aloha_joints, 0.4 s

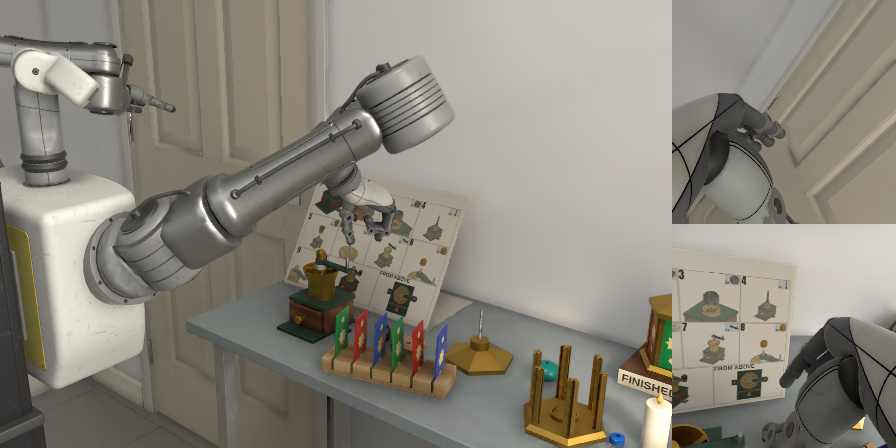R joints 122 76 -111 121 -106 62 -66, 569 -214 213, 16 28 -95, 84 -54 -1, 24, tips 14 23 134, 17 79 135, 7 47 80, -11 43 71. L joints -17 126 39 123 -127 79 -9, 576 419 406, 94 -4 -33, -5 -100 -2, 104, tips 9 10 133, 25 -112 135, 7 -113 135, -11 -113 131. Torso joints 634. Base. Camera -516 -1054 690, 73 61 -31, 64 -77 0
[-0.301, 2.203, 0.681, 2.153, -2.224, 1.377, -0.163, 1.00, 0.009, 0.010, 0.133, 0.025, -0.112, 0.135, 0.007, -0.113, 0.135, -0.011, -0.113, 0.131, 2.131, 1.320, -1.941, 2.115, -1.851, 1.084, -1.155, 0.23, 0.014, 0.023, 0.134, 0.017, 0.079, 0.135, 0.007, 0.047, 0.080, -0.011, 0.043, 0.071, 0.634, 0.000, 0.000, 0.000]

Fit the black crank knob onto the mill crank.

[-0.304, 2.206, 0.680, 2.153, -2.224, 1.377, -0.160, 1.00, 0.009, 0.010, 0.133, 0.025, -0.112, 0.135, 0.007, -0.113, 0.135, -0.011, -0.113, 0.131, 1.969, 1.456, -2.025, 2.103, -2.009, 0.802, -1.375, 0.23, 0.014, 0.023, 0.134, 0.016, 0.080, 0.136, 0.007, 0.047, 0.080, -0.011, 0.043, 0.070, 0.634, 0.000, 0.000, 0.000]
